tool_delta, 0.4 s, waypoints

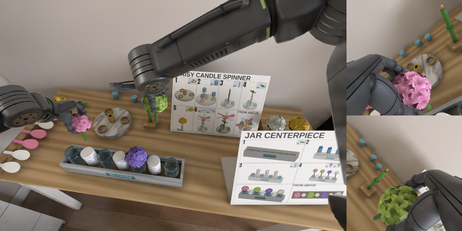R -58 346 359, 1 100 0, -4 0 100, 60, tips 13 4 104, 20 76 105, 5 76 105, -8 34 54, -18 33 49. L -317 420 334, 1 100 0, -1 0 -100, 58, tips 13 -4 104, 20 -75 106, 5 -74 105, -8 -34 54, -18 -33 48. Base. Head -6 49. Camera 674, 0 76 66, 100 0 0

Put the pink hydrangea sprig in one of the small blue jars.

R612464549500501462496t500503500i500500500m500498500l500500499 L420527525500500485498t500498500i500499500m500502501r500500500l501500501 B500500500 E501500
